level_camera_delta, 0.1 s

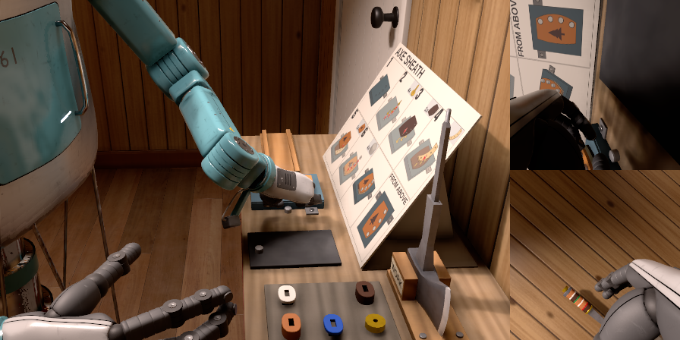R -75 299 387, 65 -9 75, 75 -5 -66, 96, tips 15 -12 123, 21 106 124, 4 106 125. L 60 525 896, -2 72 69, -100 0 -3, 11, tips 17 -29 107, 18 -65 107, 6 -44 74. Base. Camera 552, 0 45 89, 100 1 0

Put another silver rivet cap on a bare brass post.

R500500500 L499504502500500500500t500500500i500500500m500500500 B500500500
